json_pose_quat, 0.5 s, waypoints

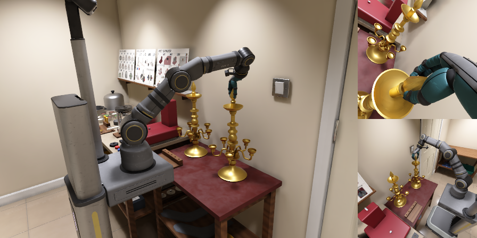R 575 -37 441, 0 0 -100, 45 89 0, 24, tips 12 21 105, 20 58 106, 5 57 106. Base. Camera -271 -860 704, 51 80 -31, 83 -55 -6
{"arm": {"position": [0.575, -0.037, 0.441], "rotation": [0.000, 0.232, 0.973, 0.001], "gripper": 0.024, "thumb": [0.012, 0.021, 0.105], "index": [0.020, 0.058, 0.106], "middle": [0.005, 0.057, 0.106]}, "base": [0.000, 0.000, 0.000]}

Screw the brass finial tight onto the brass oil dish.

{"arm": {"position": [0.575, -0.037, 0.440], "rotation": [0.000, 0.534, 0.846, 0.002], "gripper": 0.007, "thumb": [0.014, 0.039, 0.100], "index": [0.019, 0.048, 0.104], "middle": [0.005, 0.047, 0.103]}}
